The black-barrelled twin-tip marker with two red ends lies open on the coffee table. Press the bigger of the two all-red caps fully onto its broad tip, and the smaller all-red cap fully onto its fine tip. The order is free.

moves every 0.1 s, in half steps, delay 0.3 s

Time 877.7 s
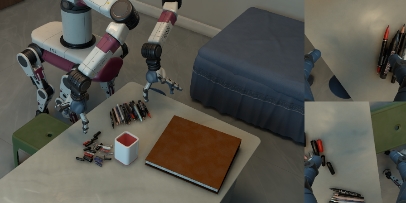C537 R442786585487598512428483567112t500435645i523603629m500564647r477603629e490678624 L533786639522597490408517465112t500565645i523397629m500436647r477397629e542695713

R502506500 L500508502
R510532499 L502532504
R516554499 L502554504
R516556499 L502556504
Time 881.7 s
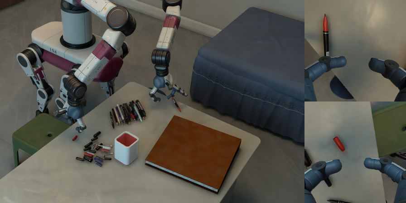C537 R440796587491599509430488570030t500472628i523603629m500520631r477603629e488684622 L540796644514599494407512466029t500528628i523397629m500481631r477397629e543701717

R506502494498502498500t500504500i500500501m500499500r500500501 L492502493t500496500i500500499m500501500r500500499
R509502493498502498500t500504500 L491502491502500502500t500499500m500501500
R507504492t500501500m500498500 L491504491502500504500t500498499i500501501m500503499r500501501
R507504492498502498500m500501500 L492504493502500504500t500499500i500498498m500499500r500498498
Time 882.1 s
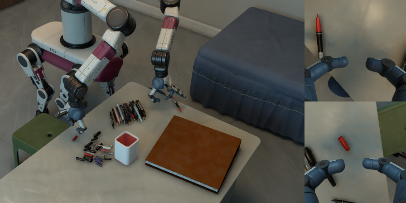C537 R441796585492599508431489571024t500476628i523602629m500518630r477602629e487684621 L538796643512599496406510467024t500524629i523398630m500483630r477398630e541702715

R507502492t500502500i500501499m500501500r500501499 L492502493502500502500t500497500i500496496r500496496
R509502493498502500500 L490502493502502502500
R506502494498502500500 L492502493502500504500
R504502496498502498500i500502498r500502498 L494502496e490512499
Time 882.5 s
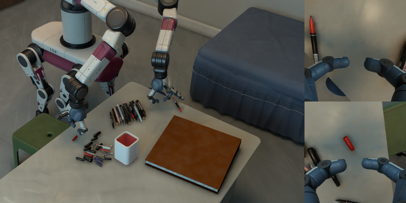C537 R443797584494600507432491572022t500478629i523601630m500518630r477601630e487684621 L536797641510599497406508467021t500522629i523400632m500483630r477400632e538703714

R504502496498500498500 L496500496e494514502
hold
L500502500
hold
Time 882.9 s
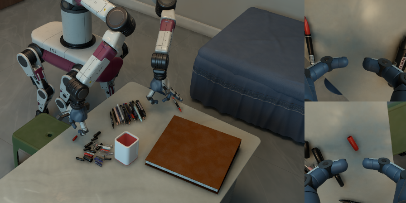C537 R444797582495600505432492573021t500480629i523601631m500518630r477601631e487684621 L535797640508600498406507467021t500520629i523400632m500482630r477400632e536704713

hold
R498500500500496500500 L508500503
R496500498500490500500 L520500505502500500500
R494500498500480500500 L535500511
R494500498500472500500 L551500516504502502500
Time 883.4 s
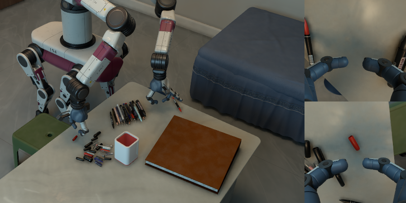C537 R444797582495600505432493573021t500480629i523601631m500518630r477601631e487684621 L535797640508600498406507467020t500520629i523400632m500482630r477400632e536705713

R492500497500470500500 L561500521
R492500497500470500500 L563498521504500500500
R490500497500470500500 L563498519
R492500497500470500500 L559500516502500500500
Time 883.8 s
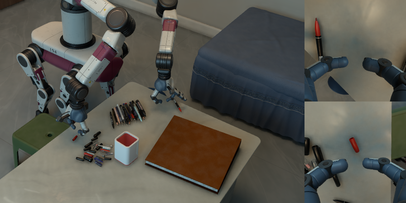C537 R443797582494600504421493561021t500480629i523601631m500518630r477601631e487685621 L543797643507600500406507468020t500520629i523400632m500482630r477400632e538705715

R494500498500476500500 L543500513502500502500
R496500498500484500500 L525500508
L512500505
hold
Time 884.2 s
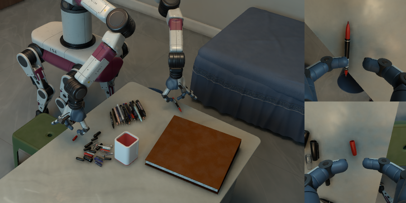C537 R441797581493600503410493543021t500480629i523601631m500518630r477601631e487686622 L556797646506600502406507468020t500520629i523400632m500482630r477400632e540705717

hold
hold
R500512500 L498514506
R500526500 L497528514
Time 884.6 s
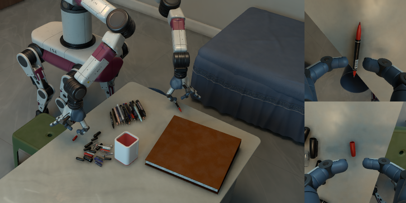C537 R441797581493600502408493538021t500480629i523601631m500518630r477601631e487686622 L558797647506600502406506468020t500520629i523400632m500482630r477400632e541705717

R500538500 L495542520
R502540500 L495544520
R500534502 L495536512
R500524500 L498526504500502500500
